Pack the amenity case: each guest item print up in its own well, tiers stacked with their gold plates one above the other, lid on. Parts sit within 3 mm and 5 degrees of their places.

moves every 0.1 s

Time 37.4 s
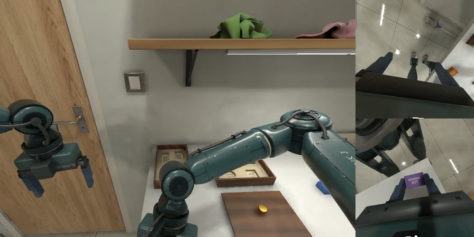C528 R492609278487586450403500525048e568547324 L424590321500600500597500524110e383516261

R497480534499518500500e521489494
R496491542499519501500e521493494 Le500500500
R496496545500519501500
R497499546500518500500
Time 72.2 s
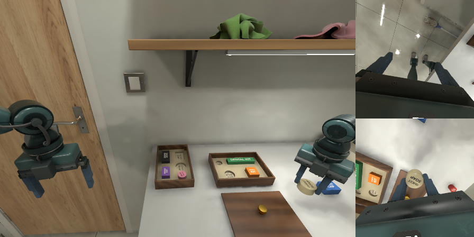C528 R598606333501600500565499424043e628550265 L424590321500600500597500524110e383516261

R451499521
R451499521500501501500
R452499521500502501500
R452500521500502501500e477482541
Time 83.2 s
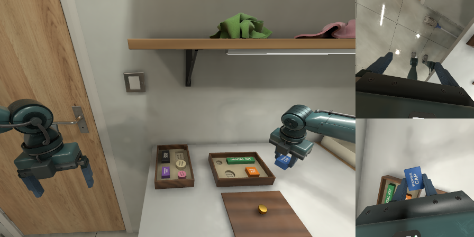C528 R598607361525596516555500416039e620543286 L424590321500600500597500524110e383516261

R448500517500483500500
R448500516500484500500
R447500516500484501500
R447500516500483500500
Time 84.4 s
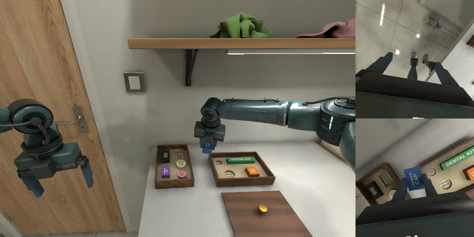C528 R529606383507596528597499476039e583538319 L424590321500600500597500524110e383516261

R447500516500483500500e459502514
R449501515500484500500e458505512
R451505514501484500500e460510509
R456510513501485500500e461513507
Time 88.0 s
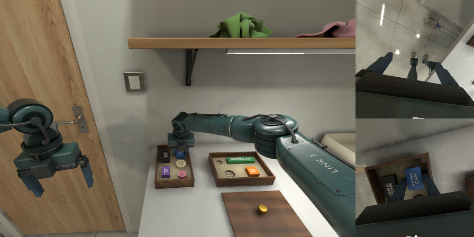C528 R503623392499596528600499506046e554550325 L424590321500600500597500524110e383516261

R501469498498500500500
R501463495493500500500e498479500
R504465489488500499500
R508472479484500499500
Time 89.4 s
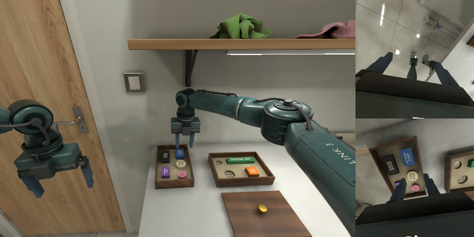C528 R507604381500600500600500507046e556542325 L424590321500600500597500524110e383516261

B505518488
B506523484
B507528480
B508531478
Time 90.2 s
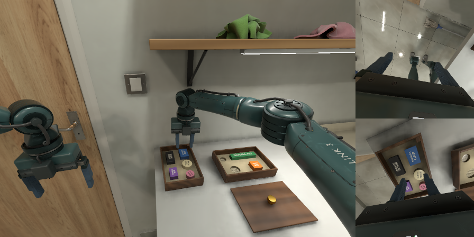C528 R507604381500600500600500507046e557542325 L424590321500600500597500524110e383516261

B508531479
B507527482
B506522485
B504517488
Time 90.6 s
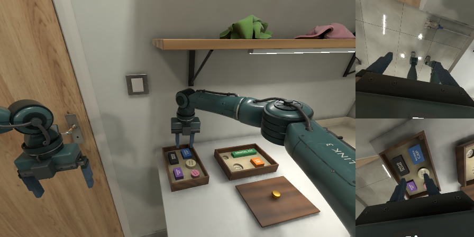C528 R507604381500600500600500507046e557542325 L424590321500600500597500524110e383516261

B503511492
B501505496
hold
hold
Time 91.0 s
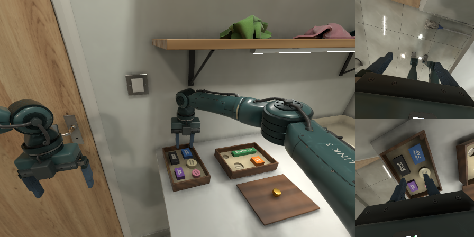C528 R507604381500600500600500507046e557542325 L424590321500600500597500524110e383516261

hold
hold
R515500494500500500511
R531500488500499500500
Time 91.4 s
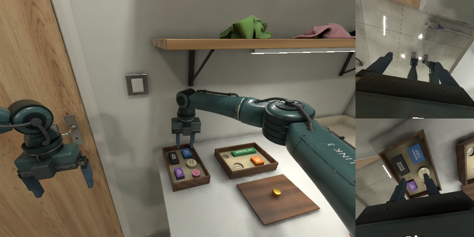C528 R509605379500600500600500507048e560541325 L424590321500600500597500524110e383516261

R543500484
R547501481500499500500
R549501479500498500500e551496483
R549501479e547495480
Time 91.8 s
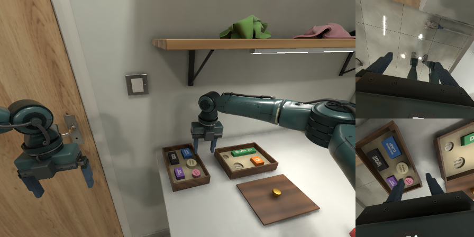C528 R529605371500600501600500509057e582540319 L424590321500600500597500524110e383516261

R549501480499499500500
R550501480499499499500
R550500480
R550501480500498500500
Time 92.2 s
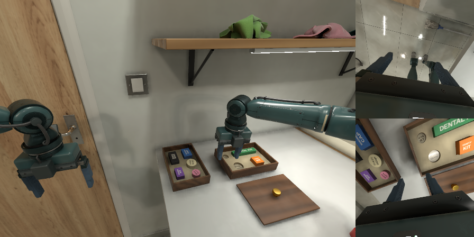C528 R551605362500600500599500510057e601540308 L424590321500600500597500524110e383516261

R550501480
R550501480499499499500
R550501481499499499500
R550501481500499499500
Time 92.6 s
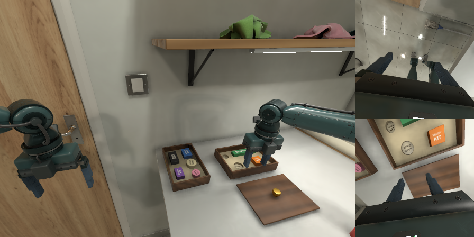C528 R573605353500600500599500513057e616543293 L424590321500600500597500524110e383516261

R550501480500499499500
R550501480500498500500
R550501480
R550501479500499499500
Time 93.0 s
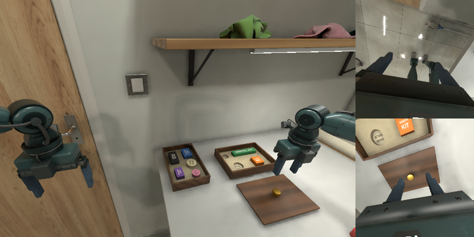C528 R594605344499600501599501515057e625546276 L424590321500600500597500524110e383516261

R550501479
R550501480499499499500
R550501480499498499500
R550501480e504508472
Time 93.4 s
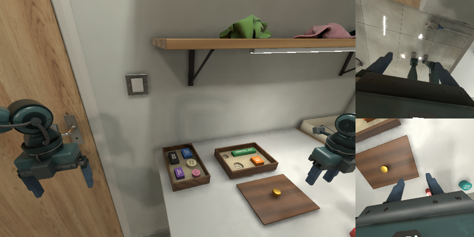C528 R616606335500600500599500517057e629548262 L424590321500600500597500524110e383516261

R551501480500499499500e503508474
R550501480e502506478
R550501479500499499500e501506482
R550501479500498499500
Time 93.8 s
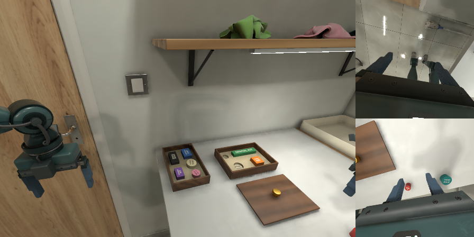C528 R638606326500600500598500519057e630552252 L424590321500600500597500524110e383516261

R550501480
R550501480499499499500
R549502480499499499500
R545505481
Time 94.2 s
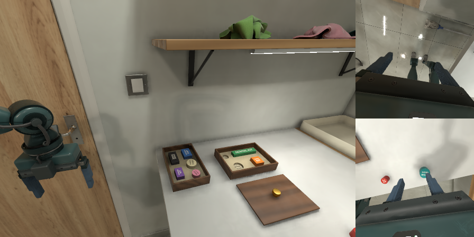C528 R659607317500600500598500521057e630552249 L424590321500600500597500524110e383516261

R529509488500499499500
R512512495
R503510500
R501505501500500500500
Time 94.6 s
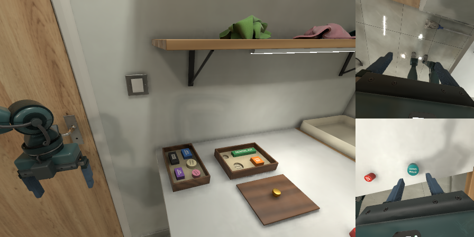C528 R667611314500600500598500522057e630552249 L424590321500600500597500524110e383516261

R500502500
hold
hold
hold
hold
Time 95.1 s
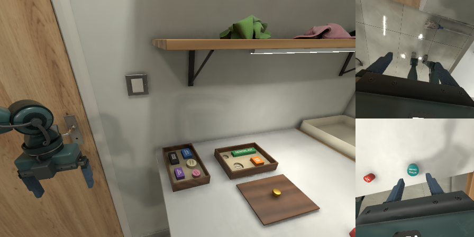C528 R667611314500600500598500522057e630552249 L424590321500600500597500524110e383516261

R498510501
R496520503
R496528503e500506505
R497532503e499505505
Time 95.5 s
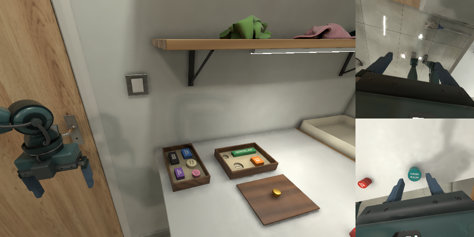C528 R666621315500600500598500521057e630553250 L424590321500600500597500524110e383516261

R499525502
R500514500
R500506500
hold
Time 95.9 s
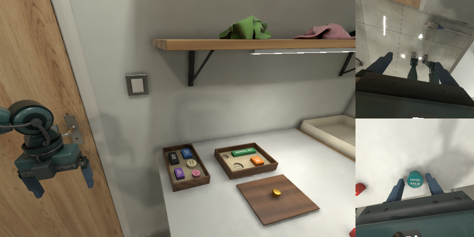C528 R666627315500600500598500522057e630553252 L424590321500600500597500524110e383516261

hold
R500500500500500500479
hold
hold
hold
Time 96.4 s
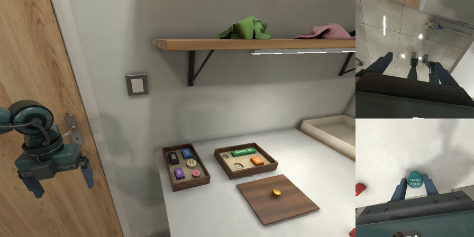C528 R666627315500600500598500522039e630553252 L424590321500600500597500524110e383516261

hold
hold
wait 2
R500488500500500500497
R499474500
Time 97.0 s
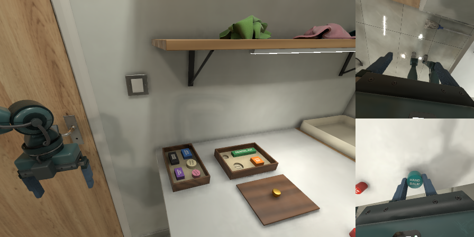C528 R666623315500600500598500522038e630553252 L424590321500600500597500524110e383516261

R497462500
R492457503
R478466512
R464480521
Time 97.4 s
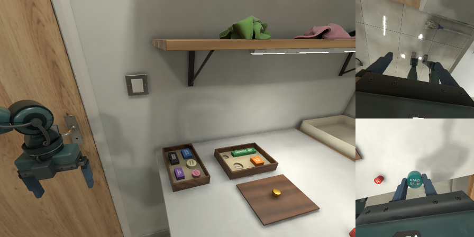C528 R659608319500600500598500522038e630552250 L424590321500600500597500524110e383516261

R456492526500500501500
R454498527
R454500526
R454500526501499500500
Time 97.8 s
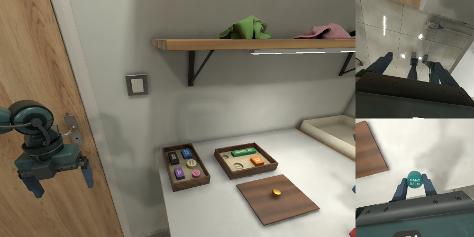C528 R639607330500600500598500522038e630550255 L424590321500600500597500524110e383516261

R454500527
R454499526500500501500
R454499526
R454499527
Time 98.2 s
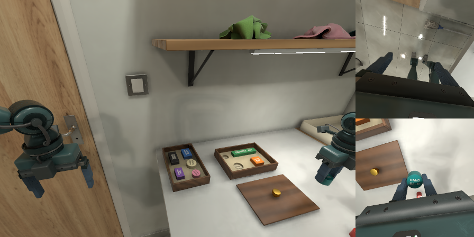C528 R619607342501600500598500522038e628548266 L424590321500600500597500524110e383516261

R454499527
R454500526500499501500
R455500526
R454499526e484492534 Le500501500
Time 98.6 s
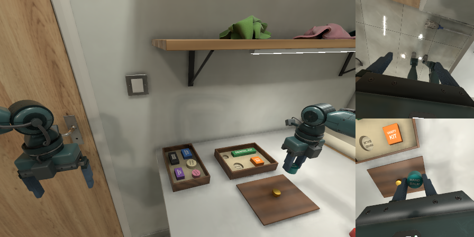C528 R599607353500600500597500523038e623546281 L424590321500600500597500524110e383516261

R454499526e481491534
R455499526e478492534
R455500526
R455500526501500501500
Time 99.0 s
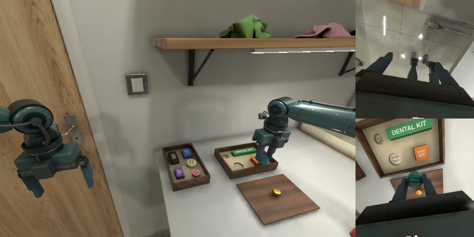C528 R580606365500600500597500523038e613542296 L424590321500600500597500524110e383516261

R456504524
R461510522
R476513514
R492513505
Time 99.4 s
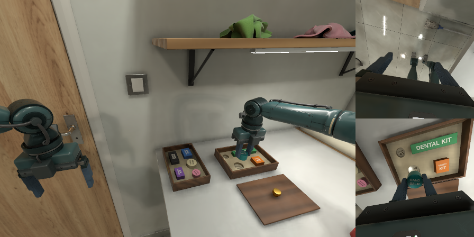C528 R567611372500600500597500523038e602542308 L424590321500600500597500524110e383516261

R500509501
R501505500
hold
hold
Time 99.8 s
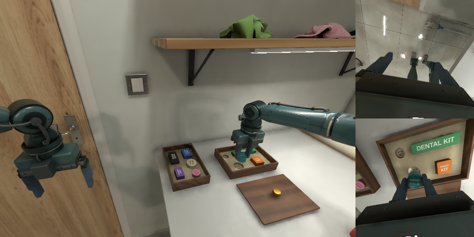C528 R567613373500600501597500523038e602544308 L424590321500600500597500524110e383516261

hold
R500500500
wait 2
R498510500494499498500
R497520500489499497500
R497520500489500497500
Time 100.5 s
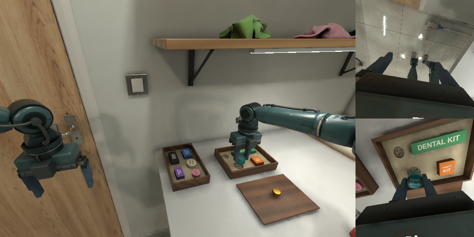C528 R566617373502600493597500523038e597545312 L424590321500600500597500524110e383516261

R499515500492501498500
R500509499e491501507
R500506500
R500503502
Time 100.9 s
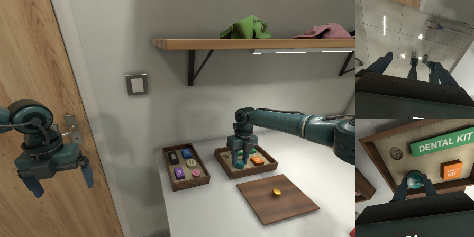C528 R566622373504599485597500523038e592547315 L424590321500600500597500524110e383516261

R500503503
R499503502503500501500
R500503500507500501500
R501504499509500502500
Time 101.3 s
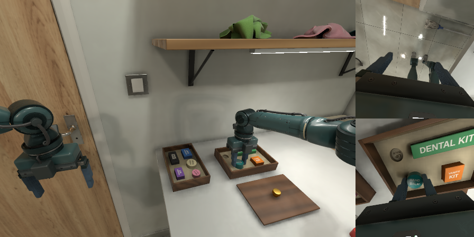C528 R566623373503599490597499523038e594548314 L424590321500600500597500524110e383516261

R500504498508500503500
R499503499505499502500
hold
R500501500500500500500
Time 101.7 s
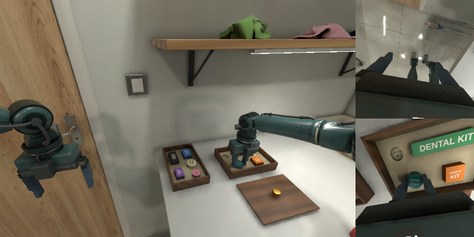C528 R566624373501600499597500523038e599548311 L424590321500600500597500524110e383516261

hold
R500501500499500500507
hold
R500501500500500500500
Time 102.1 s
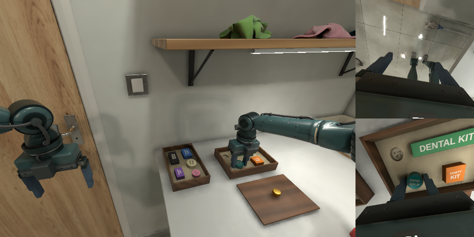C528 R566625373501600498597500523045e598548311 L424590321500600500597500524110e383516261

hold
R500497499
R500484500
R502469499
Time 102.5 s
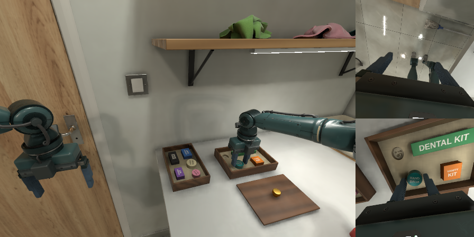C528 R566620373501600498597500523045e599547310 L424590321500600500597500524110e383516261

R509461491
R518463482
R527477472500501500500
R534491464e534497463
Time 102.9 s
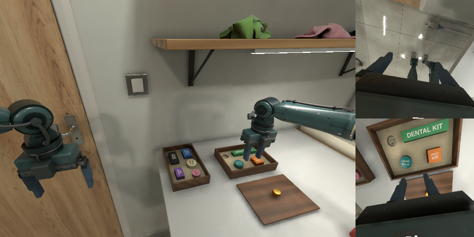C528 R575607363501600499597500522045e609542302 L424590321500600500597500524110e383516261

R538499461
R538500461500500500500
R538501461
R538500461
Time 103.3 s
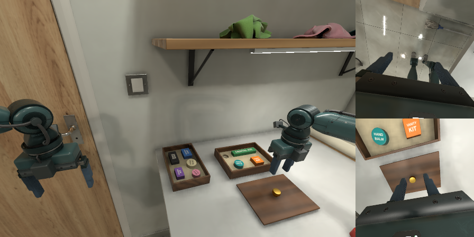C528 R591607346500600499597500522045e622544282 L424590321500600500597500524110e383516261

R538500460
R538501460
R538501461500501499500
R538501461
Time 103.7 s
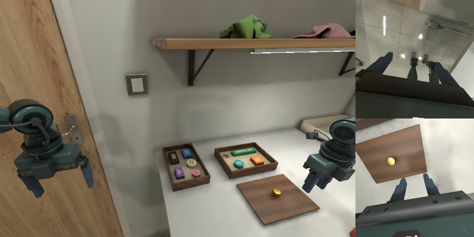C528 R607607329501600500598500522045e629549261 L424590321500600500597500524110e383516261

R538500461e503514453
R538500461
R538502461
R535505463
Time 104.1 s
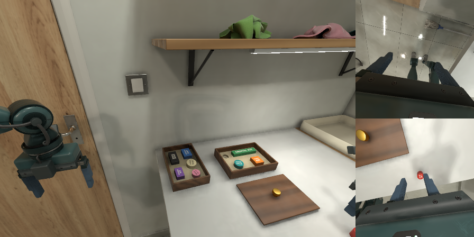C528 R623607311500600500598500522045e630554240 L424590321500600500597500524110e383516261

R522509476
R509512491e498504490
R502510499e499505499
R501505500e500501500
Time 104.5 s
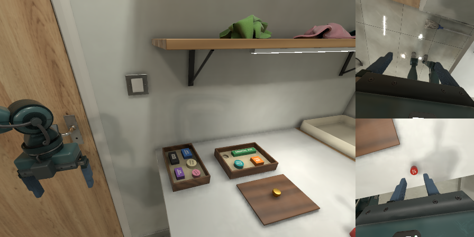C528 R627612307500600500598500522045e628557233 L424590321500600500597500524110e383516261

R500502500e500500499
hold
hold
hold
hold
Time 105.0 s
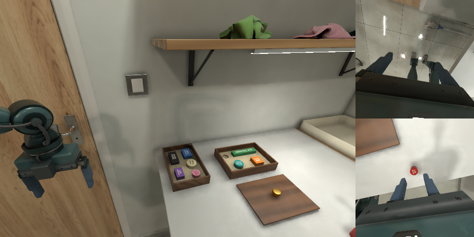C528 R627612307500600500598500522045e628556233 L424590321500600500597500524110e383516261

R499510501
R499520502
R499528502
R499531501501500500500
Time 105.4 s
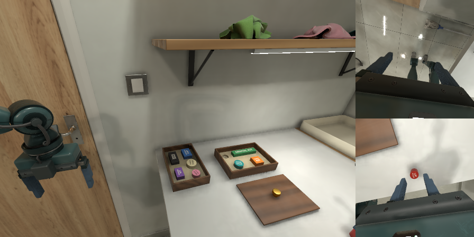C528 R627619308500600499598500522045e629556234 L424590321500600500597500524110e383516261

R499525501
R500514500e500502502
R500506500e500503501
Re500501501
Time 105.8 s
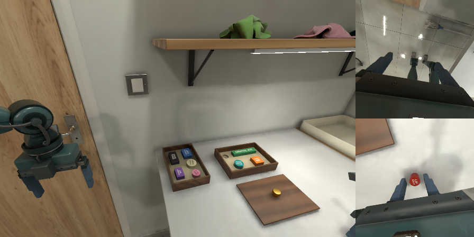C528 R627627308500600500598500522045e629556235 L424590321500600500597500524110e383516261

hold
R500499500500500500478
R500500500
hold
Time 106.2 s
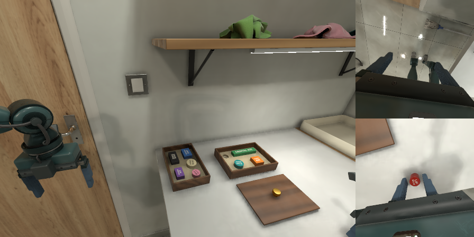C528 R627627308500600500598500522035e629556235 L424590321500600500597500524110e383516261

R500501500
hold
hold
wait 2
R500488500500500500497
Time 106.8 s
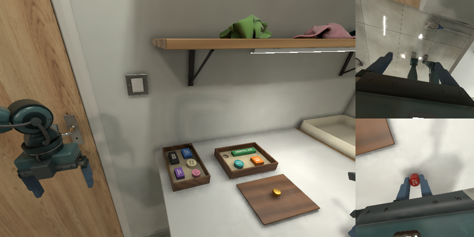C528 R627627308500600500598500522025e629556235 L424590321500600500597500524110e383516261

R500474500
R497461502e499502498
R492456508
R481466521
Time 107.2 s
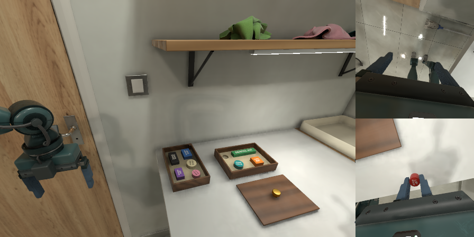C528 R625612309500600500598500522025e629557235 L424591321500600500597500524110e383516261

R470482533
R464493539
R463498540
R463500540
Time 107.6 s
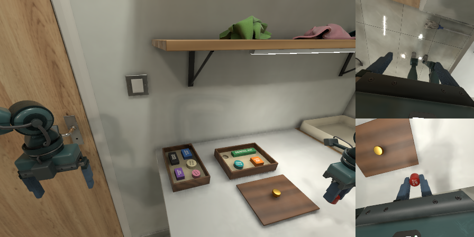C528 R611607325501600500598499522025e630551253 L424591321500600500597500524110e383516261

R464500540
R464500540501500501500
R464500540
R464500540500499501500
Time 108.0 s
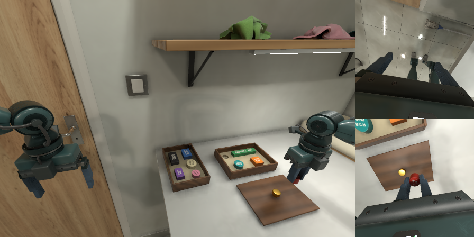C528 R596608343501600500598499521025e626546275 L424591321500600500597500524110e383516261

R463499540
R463499540e474491545
R464499540e470490544
R464499540e467491541
